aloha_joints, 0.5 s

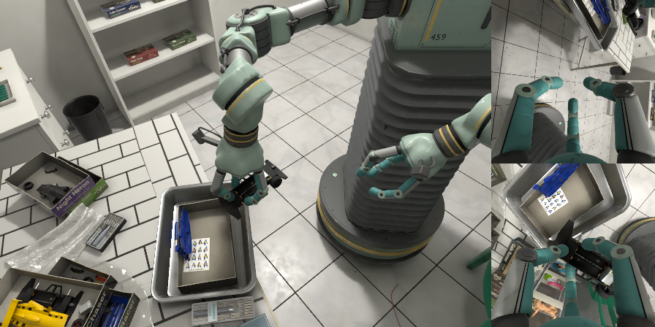R joints 90 56 -81 70 -140 117 22, 573 -495 943, 9 -12 -99, -66 73 -15, 31, tips 0 -17 143, 26 9 145, -25 9 145. L joints 70 4 -71 88 -124 72 -31, 483 -218 915, 4 -71 -70, 1 -70 71, 38, tips 0 27 146, 23 -14 147, -23 -14 146. Torso joints 309. Camera 948 -372 1468, -65 -17 -74, -16 98 -8
[1.223, 0.061, -1.240, 1.540, -2.169, 1.254, -0.542, 0.27, 0.000, 0.027, 0.146, 0.023, -0.014, 0.147, -0.023, -0.014, 0.146, 1.576, 0.970, -1.411, 1.215, -2.448, 2.036, 0.381, 0.22, 0.000, -0.017, 0.143, 0.026, 0.009, 0.145, -0.025, 0.009, 0.145, 0.309]

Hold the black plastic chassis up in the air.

[1.006, 0.036, -1.041, 1.482, -2.046, 0.994, -0.731, 0.27, 0.000, 0.027, 0.147, 0.023, -0.014, 0.147, -0.023, -0.014, 0.147, 1.600, 0.944, -1.436, 1.322, -2.529, 2.254, 0.784, 0.12, 0.000, -0.017, 0.143, 0.011, 0.006, 0.140, -0.011, 0.007, 0.140, 0.310]
